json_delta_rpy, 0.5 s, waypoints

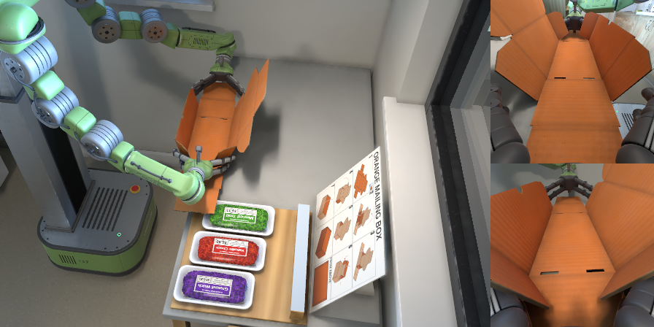R 550 -136 824, 0 90 -44, 100 0 0, 126, tips 19 -100 127, 18 101 130, -18 79 144, -18 -78 143. L 544 179 816, 3 -94 -35, -100 -3 0, 126, tips 18 101 127, 18 -102 128, -18 -102 129, -18 101 129. Base. Camera 825 -1263 2104, -8 66 -75, 99 13 1

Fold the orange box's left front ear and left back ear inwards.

{"right": {"position": {"x": 0.3, "y": -0.2, "z": -0.2}, "rotation": {"roll": -0.8, "pitch": 0.0, "yaw": 0.1}, "thumb": {"thumb_x": 0.0, "thumb_y": -1.1, "thumb_z": 0.1}, "index": {"index_x": 0.0, "index_y": 0.4, "index_z": -0.5}, "middle": {"middle_x": 0.0, "middle_y": -12.3, "middle_z": 5.0}, "ring": {"ring_x": 0.0, "ring_y": 10.4, "ring_z": 4.1}}, "left": {"position": {"x": -1.7, "y": -23.0, "z": -2.1}, "rotation": {"roll": -0.3, "pitch": -0.1, "yaw": 0.1}, "index": {"index_x": 0.0, "index_y": -0.3, "index_z": -0.3}, "middle": {"middle_x": 0.0, "middle_y": -0.6, "middle_z": -0.5}, "ring": {"ring_x": 0.0, "ring_y": 1.3, "ring_z": -1.2}}, "base": {"forward": -0.1, "left": 0.0, "turn_left": 0.0}}
